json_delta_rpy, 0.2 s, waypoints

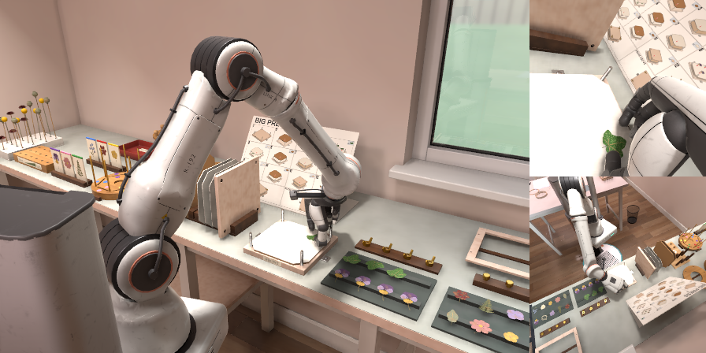R 583 -230 24, 2 2 -100, 92 39 3, 28, tips 23 32 155, 24 100 156, 9 62 105, -14 57 94, -30 55 84. Base. Camera -460 -382 664, 88 25 -39, 27 -96 -2

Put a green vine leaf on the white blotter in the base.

{"arm": {"position": {"x": 0.7, "y": 0.4, "z": 0.2}, "rotation": {"roll": 0.0, "pitch": -0.1, "yaw": 0.0}, "thumb": {"thumb_x": 0.2, "thumb_y": -0.2, "thumb_z": 0.0}, "index": {"index_x": 0.0, "index_y": 0.1, "index_z": 0.0}, "middle": {"middle_x": 0.0, "middle_y": 0.0, "middle_z": -0.3}, "ring": {"ring_x": -0.1, "ring_y": 0.5, "ring_z": -0.3}, "little": {"little_x": 0.2, "little_y": 0.0, "little_z": -0.1}}}
